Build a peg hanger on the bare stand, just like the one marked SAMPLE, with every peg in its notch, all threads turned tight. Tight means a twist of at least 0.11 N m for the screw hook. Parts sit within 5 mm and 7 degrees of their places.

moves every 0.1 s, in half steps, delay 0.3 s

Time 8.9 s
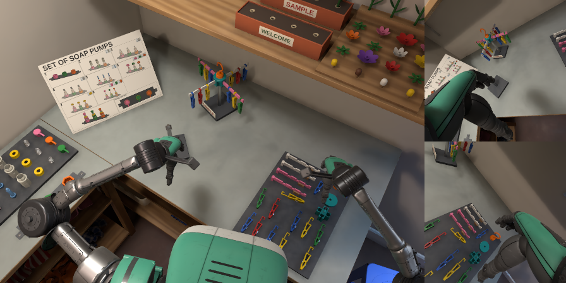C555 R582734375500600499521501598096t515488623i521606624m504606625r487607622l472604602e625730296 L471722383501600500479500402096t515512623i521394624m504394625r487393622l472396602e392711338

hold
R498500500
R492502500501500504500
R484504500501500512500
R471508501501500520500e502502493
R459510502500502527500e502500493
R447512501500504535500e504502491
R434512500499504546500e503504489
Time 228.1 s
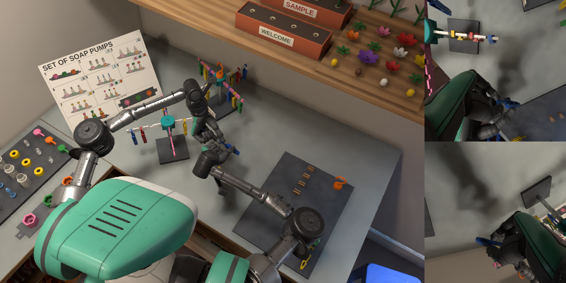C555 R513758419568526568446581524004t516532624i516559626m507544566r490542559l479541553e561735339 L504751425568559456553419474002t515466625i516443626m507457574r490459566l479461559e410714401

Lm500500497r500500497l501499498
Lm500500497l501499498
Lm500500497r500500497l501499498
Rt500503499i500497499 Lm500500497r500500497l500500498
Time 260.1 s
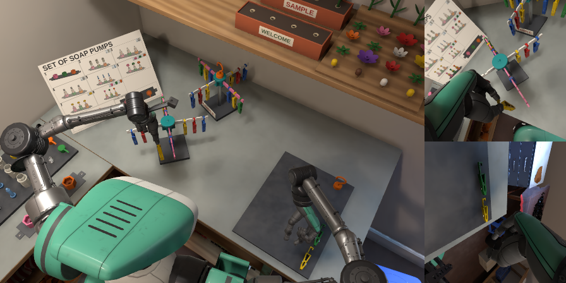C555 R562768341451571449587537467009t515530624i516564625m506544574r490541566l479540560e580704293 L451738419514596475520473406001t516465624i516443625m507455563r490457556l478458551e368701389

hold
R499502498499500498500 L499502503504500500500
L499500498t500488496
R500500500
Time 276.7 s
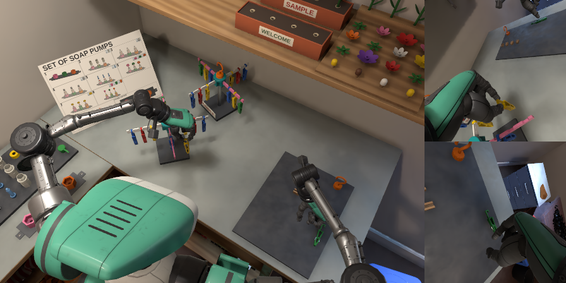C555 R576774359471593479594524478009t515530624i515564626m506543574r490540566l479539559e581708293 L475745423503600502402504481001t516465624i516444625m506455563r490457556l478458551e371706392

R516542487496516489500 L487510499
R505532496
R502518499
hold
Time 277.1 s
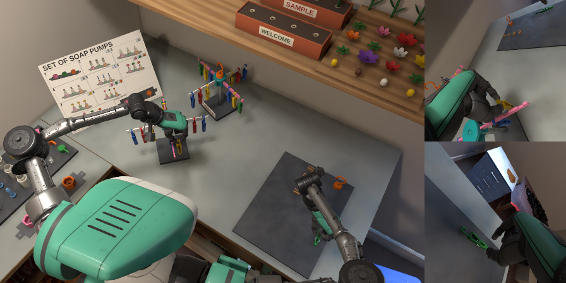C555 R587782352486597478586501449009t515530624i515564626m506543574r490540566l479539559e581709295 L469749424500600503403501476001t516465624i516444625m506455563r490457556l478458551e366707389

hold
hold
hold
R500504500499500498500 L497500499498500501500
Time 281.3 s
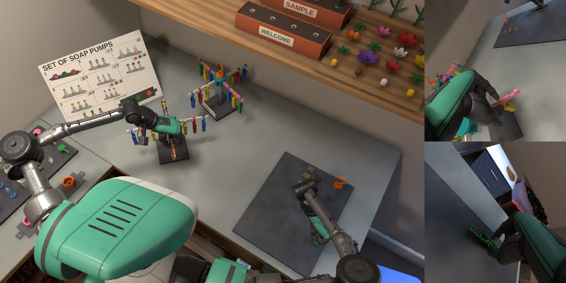C555 R587791351487596477585499447002t516534624i516558625m507544564r490541557l478541551e581712298 L464753422500600501403501477007t516469625i515439625m506455564r490458557l478459551e362710387

R500492500 L500488500m500500502r500500504l500500502
R500478500 L501472497m500500502r500500502l500500502
R498456501500498500500 L501452497499502498500m500500502r500500502
R490440506502490506500 L510444492501508493500m500500502e504484500
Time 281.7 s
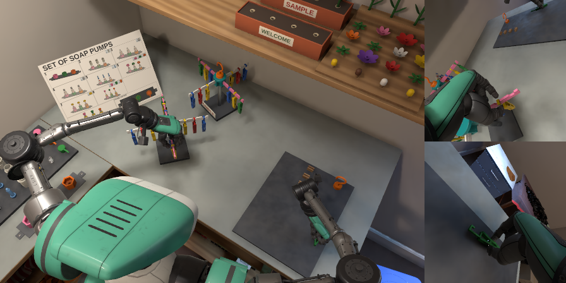C555 R587791352487596476585499447002t515534624i516558625m507545563r490542556l478542551e581712298 L464753422500600501403500477009t515470624i515436625m506456570r490460563l479461557e362710387

R474436517507476517500 L523454482503520486500m500500502r500500501e505492502
R457444528511460532500 L539470474503530480500m500500502e507504506
R440454539513444544500 L548480470502536473500e510512509
R430462547514434552500 L554484468503540471500
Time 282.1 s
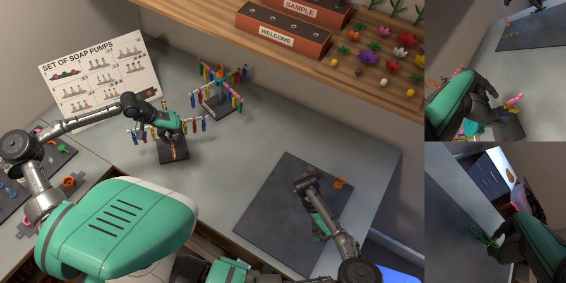C555 R587783352486596477586500450002t515534624i516558625m507545563r490543556l478542551e581711296 L465745422502600501402502479009t515470625i515436625m507457572r490460565l478461559e362708387

R428466550517430554500 L555486465505542470500
R428468550517430554500 L555488465503542471500
R426468551517432554500 L556488467503540469500
R425470554516432556500 L554488468503540469500
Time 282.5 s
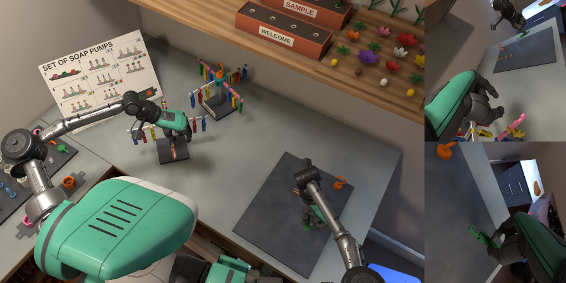C555 R575773360468592477594529484002t515534624i516558625m507545563r490543556l478542551e581709291 L475740416519598501402519502009t515470625i515436625m507457574r490460566l478461559e365709389

R423470554518432555500e495488536 L554488468505542468500
R423470554518432555500 L556486467505542470500
R423468554518432555500 L556486467503542471500
R422470553518430555500 L556488469503540471500e563536522
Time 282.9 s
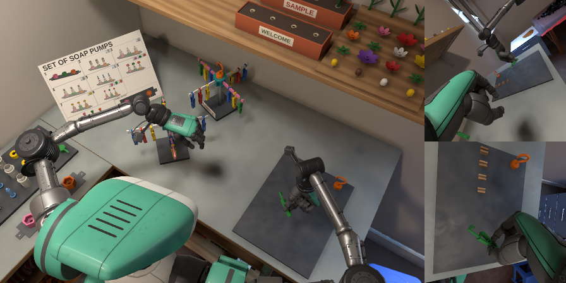C555 R559766370449579466573561531002t515534624i516558625m507545563r490543556l478542551e581709294 L487737409539592495413538530009t515470625i515436625m507457574r490460566l478461559e371716393

R421470555518432555500 L555490470503540471500e572544519
R420470553516432556500 L552496473503534475500e570548513
R420470553515434554500 L546508475503524481500
R431478543514446546500 L536518481502514488500
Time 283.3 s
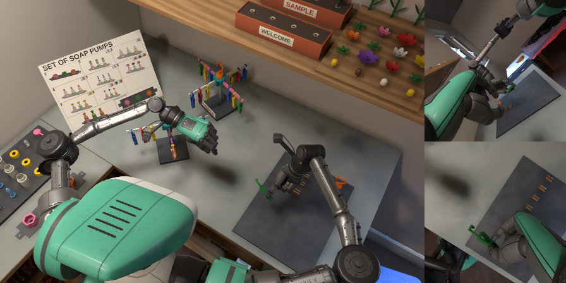C555 R543759380443562447522574563002t515534624i516558625m507545563r490543556l478542551e579707305 L499734402554582484435553554009t515470625i515436625m507457574r490460566l478461559e382724398

R453482527511464532500 L522514489
R477490513505482517500 L509510496
R491496504 L503504497
R497500499501498502500
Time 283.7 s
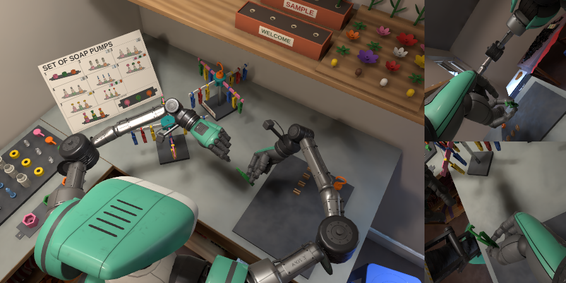C555 R528753390451549428466565568002t515534624i516558625m507545563r490543556l478542551e573711324 L508735397561575475454560566009t515470625i515436625m507457574r490460566l478461559e394732400

Rt502512497i501489497
hold
hold
L503500497501498502500
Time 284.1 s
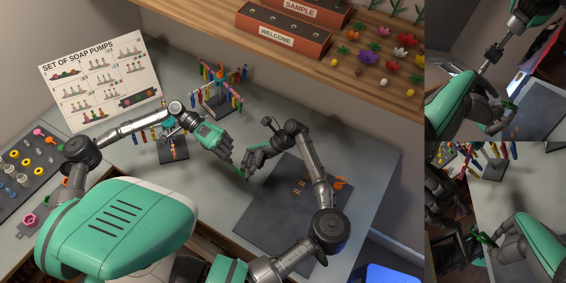C555 R525752391453547425455560566002t515534624i516558625m507545563r490543556l478542551e571713328 L510737396562575474455560566009t515470625i515436625m507457574r490460566l478461559e396733400

L508502493
L513506489501498504500
L515510490502496506500
L516512491
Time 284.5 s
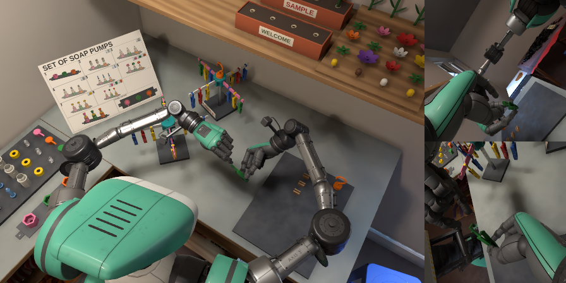C555 R525752391453547425455560566002t516535624i516559626m507545563r490543556l478542551e571713328 L510737396561575475454560566009t515470625i515436625m507457574r490460566l478461559e396732400

L512514493
L509512496
L506506498
hold
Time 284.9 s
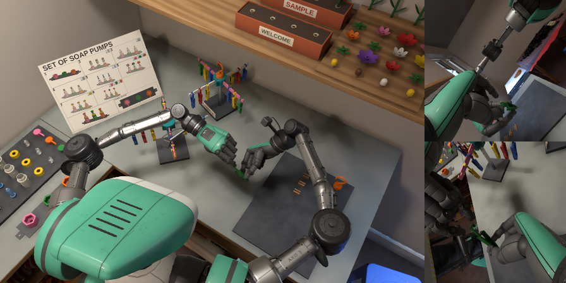C555 R525752391453547425455560566002t516535624i516559626m507545563r490543556l478542551e571713328 L513738394560577477451558565009t515470625i515436625m507457574r490460566l478461559e397732400

hold
hold
L498502501499500498500
L496504501497500497500
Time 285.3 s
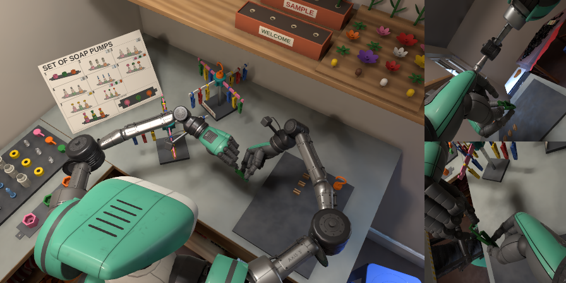C555 R525752391453547425455560566002t516535624i516559626m507545563r490543556l478542551e571713328 L514740394560577477451558565009t515471625i515436625m507457574r490460566l478461559e398733400

L496504501494500496500
L497502503494500496500
hold
L500500500
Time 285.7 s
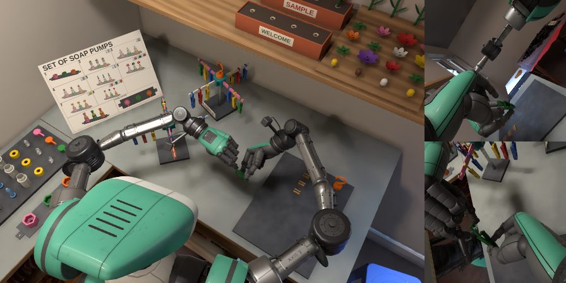C555 R525752391453547425455560566002t516535624i516559626m507545563r490543556l478542551e571713328 L514741394561576476452559564009t515471625i515436625m507457574r490460566l478461559e398734400

L499500498
Rt501511496i502487495
hold
hold
Lt500494500i501505500
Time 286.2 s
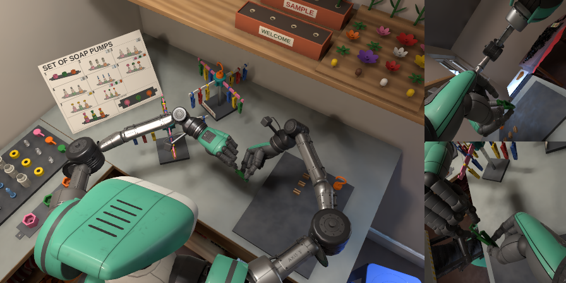C555 R525752391453547425455560566002t516535624i516559626m507545563r490543556l478542551e571713328 L514741394562574474452561563009t515471625i515436625m507457574r490460566l478461559e397735399

hold
Li501505500
Lt500495500i500505500
Lt500495500i500503500
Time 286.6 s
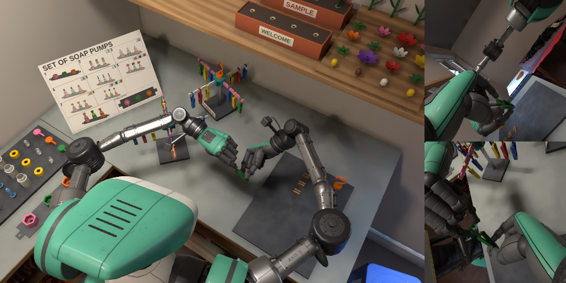C555 R525752391453547425455560566002t516534624i516558625m507545563r490543556l478542551e571713328 L513741394562574474452561563006t515468625i516438626m507457574r490460566l478461559e397735399

Lt500497499i500503499
Lt500493497i501508497m500500498r500500498l501500499
Lt501489495i502512495m500500497r500500497l501500497
Li502511496
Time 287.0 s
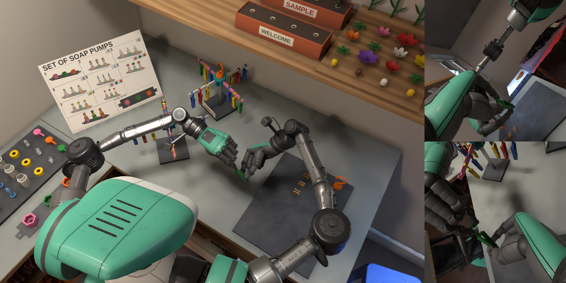C555 R525752391453547425455560566002t516534624i516558625m507545563r490543556l478542551e571713328 L513741394562574474452561563001t515464625i516441626m507457574r490460566l478461559e397735399

Lt501488496i502511496m500500497r500500497
Lm500500497r500500497l500500498
Lm500500497l500500498
Lm500500497r500500497l500499498
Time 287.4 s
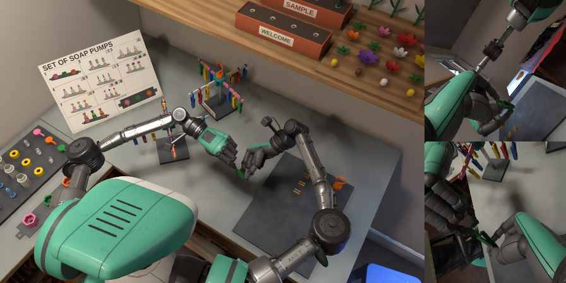C555 R525752391453547425455560566002t516534624i516558625m507545563r490543556l478542551e571713328 L514741394562574474452561563000t515464624i516442625m507456571r490460563l479461556e397735399

Rt500506498i501494498
Rt500501500i500499500 Lm500500497r500499497l500499498
Rt500499500i500501500
Rt500498500i500501500 Lm500500497l500499498
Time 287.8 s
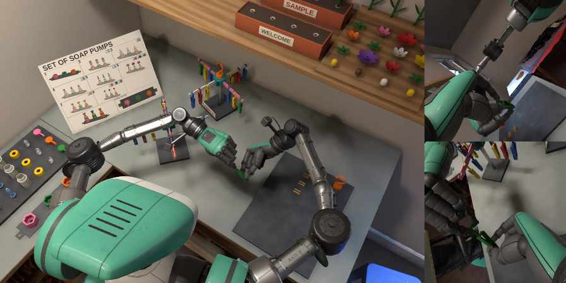C555 R525752391453547425455560566002t516534624i516558625m507545563r490543556l478542551e571713328 L514741394562574474452561563000t515464624i516442625m507456568r490460560l479460554e397735399

Rt500498500i500502500 Lr500499499l500499498
Rt500497500i500503500
Ri499503500 Lt502488497m500499498r499499499
Rt500499500
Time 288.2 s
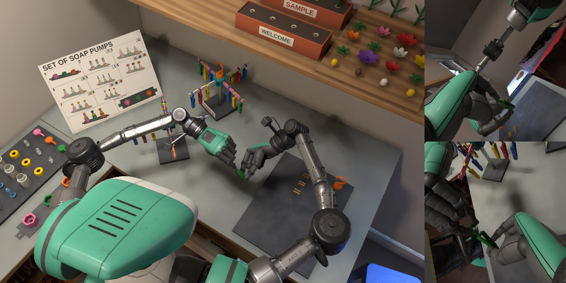C555 R525752391453547425455560566005t516532624i516560626m507545563r490543556l478542551e571713328 L514741394562574474452561563000t515464624i516442625m507456565r490459557l478459552e397735399

Ri499502500m500500502r500499501l500499501
Rm500501504r500499504 Lr500499499
R501498504m500498507l501498505
R506494509t499499500m500499504r500499507l501499504e494490507
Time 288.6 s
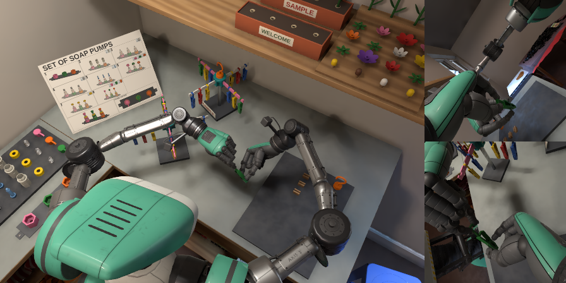C555 R525752391453547425455560566009t516530624i515563626m507545563r490543556l478542551e571713328 L513741394562574474452561563000t515464624i516442625m507455562r490458556l478458551e397735399

R509488518m500497505l501498504
R517480528m500499504r500499505l501498503
R517480528l500499503
R512486519l500500502
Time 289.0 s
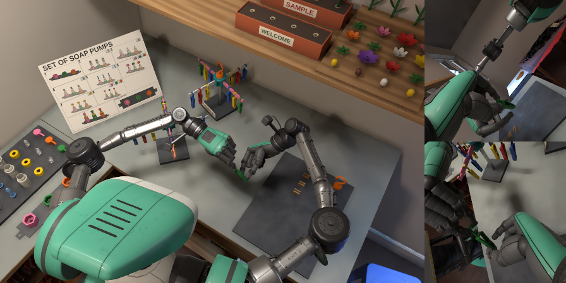C555 R526751392453547425455560566009t515530624i515564626m507544569r490541562l479540555e571712329 L513741394562574474452561563000t515464625i516442625m507455562r490457556l478458551e397735399

Rm499501501
R501498502m499501501l500501501
hold
Rm500501501
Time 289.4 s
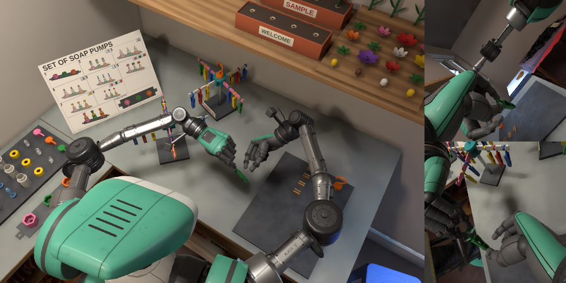C555 R529748397453547425455560566009t515529624i515564626m507542573r490540566l479538558e567711333 L513741394562574474452561563000t515464625i516442625m507455562r490457556l478458551e397735399

hold
Rt500499500i500502500m500500501
Rt500490502i500512502m499501512r500499505l501499501
Rt500476502i502526502m498510532r499501525l502497513
Rt500465500i502531500m498539547r497526550l499509538
Rt500468497i505529496m498559538r496557550l494542547
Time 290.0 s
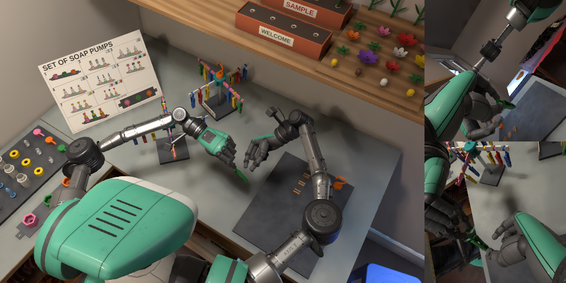C555 R529748397453547425455560566011t515529624i515565626m506543575r490540566l479539559e567711334 L513741394562574474452561563000t515464625i516442625m507455562r490457556l478458551e397735399

Ri505517496m500545519r498559530l491566528
Rm501526502r500543506l492554506
Rm500512499l499525496
Rr500509498l501507497
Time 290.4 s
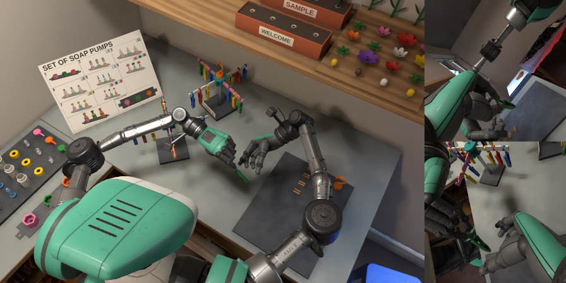C555 R529748397453547425455560566086t515493624i518600626m503588625r487576622l476560606e567711334 L513741394562574474452561563000t515464625i516442625m507455562r490457556l478458551e397735399

Rm500504500
Rr500502500l500504498
hold
hold
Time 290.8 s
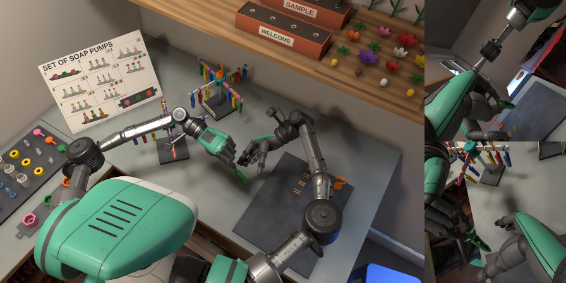C555 R529748397453547425455560566096t515488623i521601626m504606625r487606622l472601604e567711334 L513741394562574474452561563000t515464625i516442625m507455562r490457556l478458551e397735399

R515502500503502497500t500509501i500498500m500495500r500495500l500497501 L494500502499494503500
R535504501510502492500t500514501i500493499m500489500r500490500l500493504 L485500506499488509500e472482500
R572510502522502485500t500515501i500492499m500487500r500488500l500492504 L467500515498474518500e448464499
R602516502532502479500t500513500m500488500r500488500 L453500523498464527500
R624520504537504474500t500513500i500493499m500488500r500488500l501494503e526494453 L446500528497456531500
R631520504540504471500t500512500i500488500m500488500r500488500l501493503e526490453 L447502530496454534500
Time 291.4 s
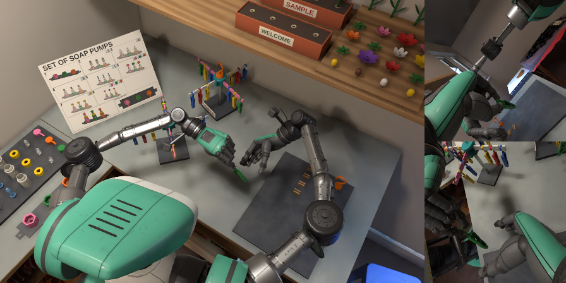C555 R532749398454551427457559568089t515496624i521597627m504601625r487602622l472601604e568711333 L512741395561576476448560561000t515464625i516442625m507455562r490457556l478458551e395734399

R633522505540504471500t500507500i500487500m500488500r500488500l500492502 L445502530496454534500
R633524505540504471500t500504500i500494500m500495500r500495500l500489501 L447502530496456534500
R633522505540504471500t500502500i500495500m500496500r500495500l500490500 L447500530496456532500
R633524503540504471500t500503500i500499500m499500500l500494500 L447502530495456532500
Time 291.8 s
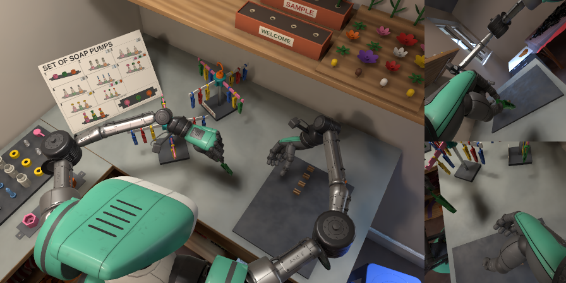C555 R556753399463573443467547582059t515512624i521587625m504585625r487586622l473593608e573709324 L502742401549587490423548541000t515464625i516442625m507455562r490457556l478458551e381723397

R632524501540504471500t500499500i500498500m500498500l500499500e517512457 L446504532496454534500e477444481
R630526502540504471500t500501500i500499500m500499500l500499500e513514458 L446502532497454536500
R624526504539504474500t500506499i500496500m500497500e510516470 L447502530496454534500
R611532503536504477500t500502500i500499500m500499500e508520477 L446508528495456532500
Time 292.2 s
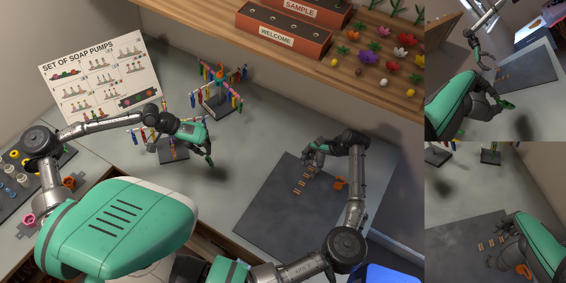C555 R580758401476590464476530592048t515516624i521579625m504579625r487579622l473581609e577712315 L492743407532595499407532517000t515464625i516442625m507455562r490457556l478458551e372712393

R576542502524504484500t500499500e505522485 L450518520496468523500
R539550502513502490500l500501500 L456526509499482513500
R512542504 L468524500500494506500
R503522501 L480516497
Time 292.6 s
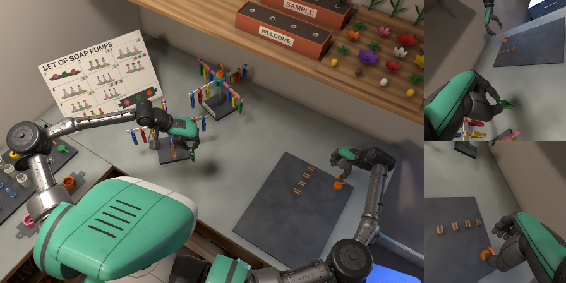C555 R609765402495600494483506598041t515520624i521576625m504577625r487578622l473579609e579715309 L478744414506600502402507482000t515464625i516442625m507455562r490457556l478458551e370703390

R498510501
hold
R500500500
hold
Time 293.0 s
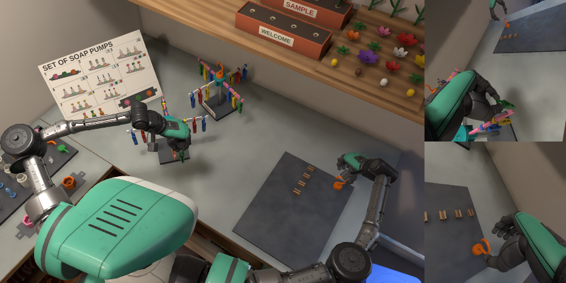C555 R615773403499600499484501599045t515517624i521577625m504577625r487578622l472580609e580718308 L471749415500600502403500474000t515464625i516442625m507455562r490457556l478458551e366704388

hold
R499504498 L496498500
R499510498500498500500 L493498499t502488496i501510497
R500524500 L488500498500498500500
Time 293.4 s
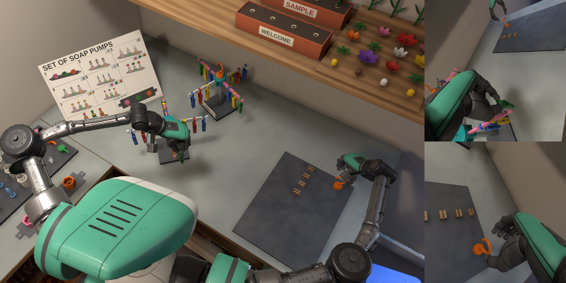C555 R615773403499600499484500599045t515516624i521577625m504577625r487578622l472580609e580719308 L471749415500600502403500474000t515464625i516442625m507455562r490457556l478458551e366704388

R500534500500498500500 L486500497
R500544500500498500500 L488504496
R500546500 L490506497503500501500
R500546500 L490506496
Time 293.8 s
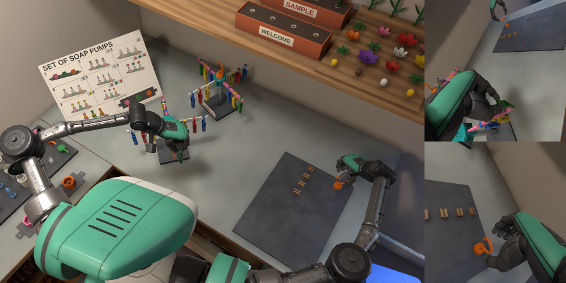C555 R615776403499600499483500598045t515516624i521577625m504577625r487578622l472580609e580720309 L470749414500600502403500474000t515463624i516442626m507455562r490457556l478458551e365704387

R502544499 L488504496
R500534500 L487502494
R499526498 L488502496
R499516498
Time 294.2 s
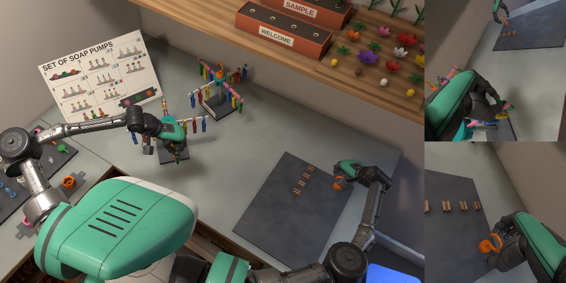C555 R615785403499600499482501598045t515516624i521577625m504577625r487578622l472580609e579723310 L467750414499600503404500474000t515463624i516441626m507455562r490457556l478458551e362705386

R500510500
hold
hold
hold
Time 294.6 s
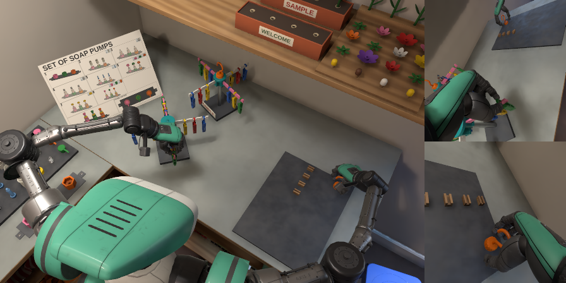C555 R615791402499600499482501598045t515516624i521577625m504577625r487578622l472580609e579726311 L465751413499600503404500474000t515463624i516441626m507455562r490457556l478458551e361706385

L499498498
hold
L497500499499500498500
L495502498500502494500
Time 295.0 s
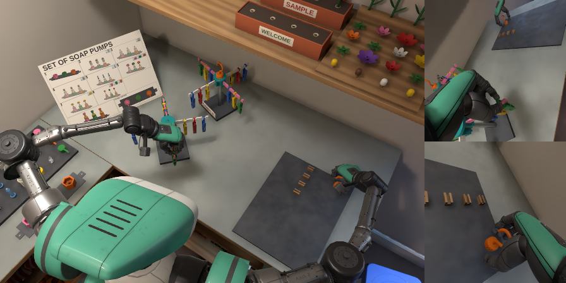C555 R615791403499600499482500598045t515516624i521577625m504577625r487578622l472580609e579726311 L465751413499600503404500474000t515463624i516441626m507455562r490457556l478458551e361706385

L495506498501502491500
L497510499501502493500i502512496
L502510499500500496500
L504508500
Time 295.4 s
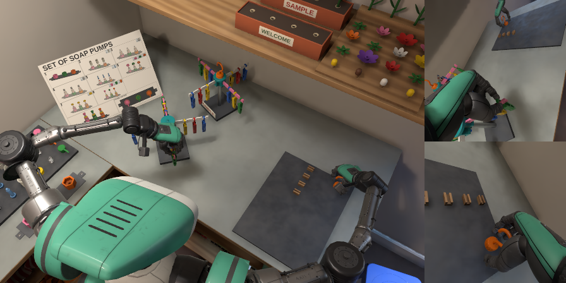C555 R615791403499600499482500598045t515516624i521577625m504577625r487578622l472580609e579726311 L465751413501600503403502474000t515463624i516441626m507455562r490457556l478458551e360707384

L504504500
hold
hold
hold
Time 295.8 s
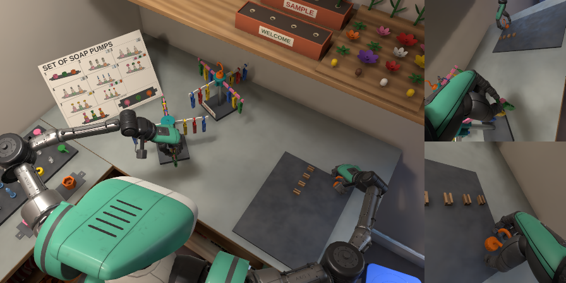C555 R615791403499600499482500598045t515516624i521577625m504577625r487578622l472580609e579726311 L465753413504600504403505474000t515463624i516441626m507455562r490457556l478458551e358708383

Rt500505500i500496500m500495500r500495500l500495500 Lt500495498i501506498
Lt499500500i500501500
Rt500505500i500495500m500495500r500495500l500495500 Lt500501500i500499500
Rt500504500i500496500m500495500r500495500l500495500 Lt501501500i500498500
Rt500503500i500496500m500495500r500495500l500495500 Lt501502500i500498500
